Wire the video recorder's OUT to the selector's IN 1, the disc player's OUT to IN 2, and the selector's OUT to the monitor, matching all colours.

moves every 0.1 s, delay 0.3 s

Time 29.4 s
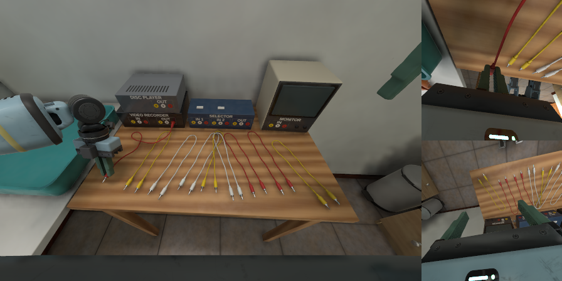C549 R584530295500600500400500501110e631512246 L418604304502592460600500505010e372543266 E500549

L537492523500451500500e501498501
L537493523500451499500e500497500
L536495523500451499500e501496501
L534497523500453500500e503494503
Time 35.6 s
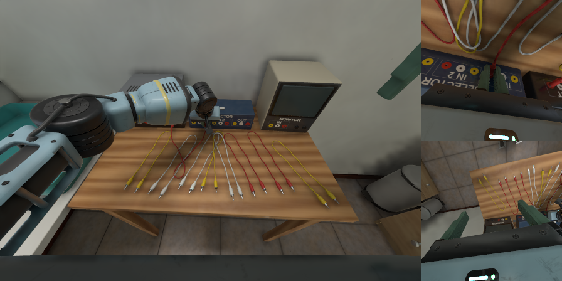C549 R584530295500600501400500501110e632512247 L495611367501592540400500504010e436548296 E500549

L500499498
hold
hold
L500499498500500500511
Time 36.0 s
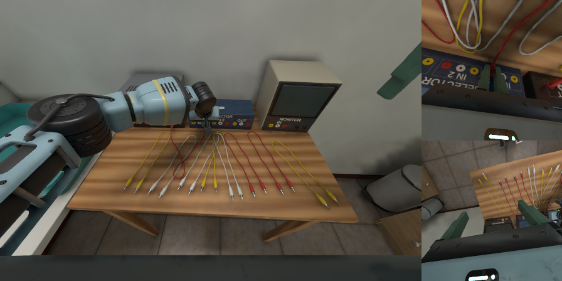C549 R584530295500600500400500501110e632512246 L495611366502592540400500504010e435547296 E500549

hold
hold
hold
L500499499
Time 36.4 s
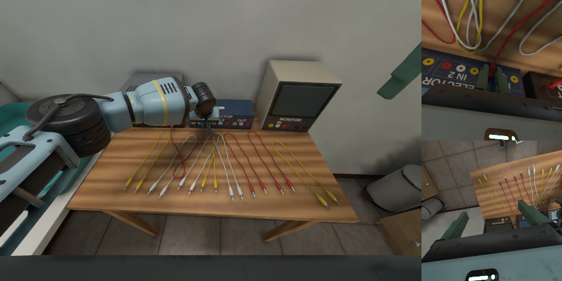C549 R584530295500600500400500501110e631512246 L495611366502591541400501504021e434547296 E500549

L498491495500502500500e494491501
L496483489500507500507e482484499
L488477481500519500500
L481477473500532500500
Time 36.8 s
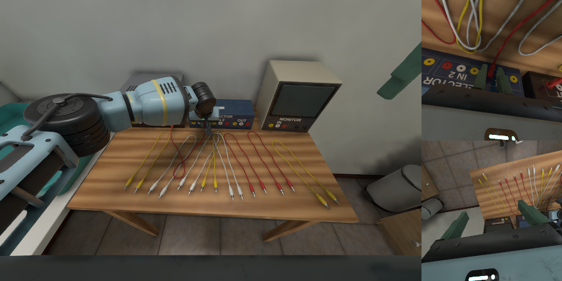C549 R584530295500600500400500501110e631512246 L495610365502591541400500504021e434547296 E500549

L475481470500540500500
L473487469500544500500
L473491470500545500500e452501482
L473494470499545500500e460503482
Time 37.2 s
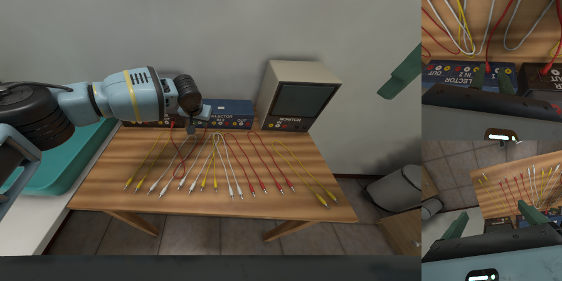C549 R584530295500600500400500501110e632512246 L489601356515591538407500537028e419541294 E500549

L472496471499545500500e466507482
L471498471500545500500e471509483
L470499471500545500500e477509485
L469500470500546500500e482508488
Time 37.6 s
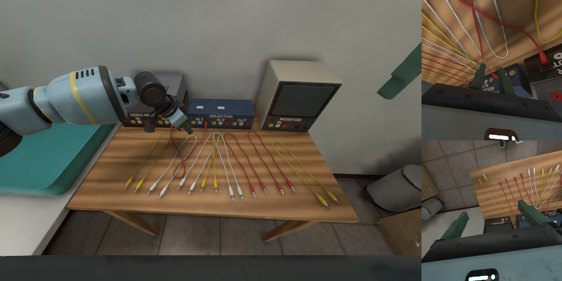C549 R584530295500600500400500501110e631512246 L477597343535591521450500586028e398541287 E500549

L468501470500546500500e486506490
L467502470500546500500e490505492
L466501470500547500500e492502493
L466504470500547501500e494502495
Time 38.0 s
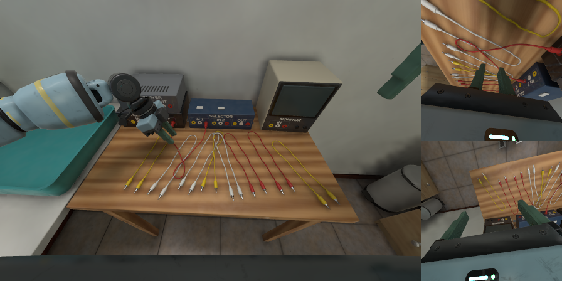C549 R584530295500600500400500501110e632511246 L464596330540591494515500599028e387544280 E500549

L465505470500546501500e494503495
L465505471499546500500e493501494
L464507472500546500500e492500493
L465509473500545501500e491501492
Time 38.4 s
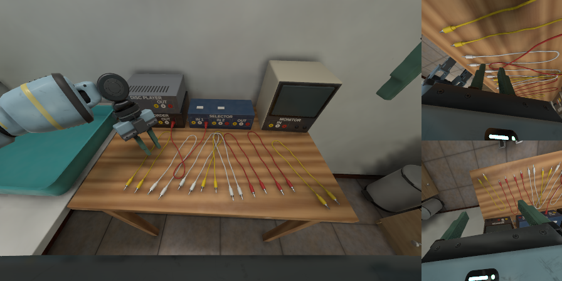C549 R584531295500600500400500501110e632512246 L447598316525591468579499561028e382546276 E500549

L469511477500540501500e491502491
L474513481500534500500e491502491
L482515487500524500500
L489516492500514500500
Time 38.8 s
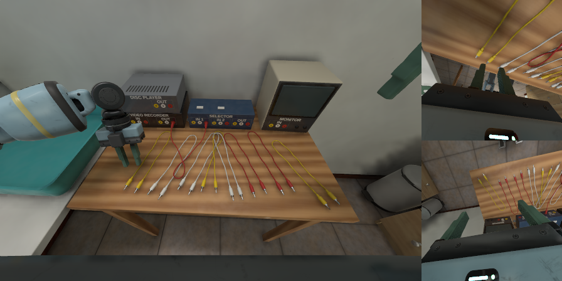C549 R584530295500600500400500501110e632511246 L434601306503591460600500507028e379546273 E500549

L495511496500506500500
hold
hold
hold
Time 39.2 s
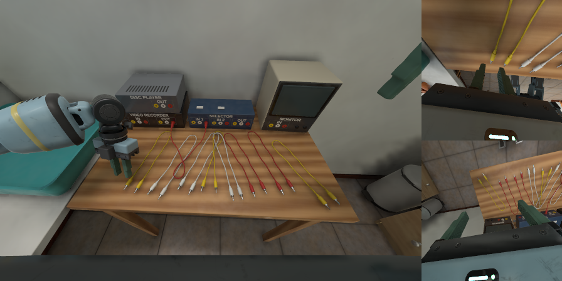C549 R584530295500600500400500501110e631511246 L427608301491592461597500476028e376548270 E500549

hold
L500504500500501500500
L500510499500502500500
L501516499499502500500
L501519499500502500500
L500518499
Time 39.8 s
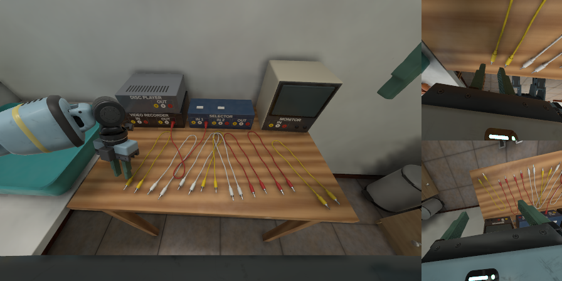C549 R583530295500600500400500501110e631511246 L427609301490592461597500475028e376549270 E500549

L500516499500501500500
L500512500
L500508500
L500504500
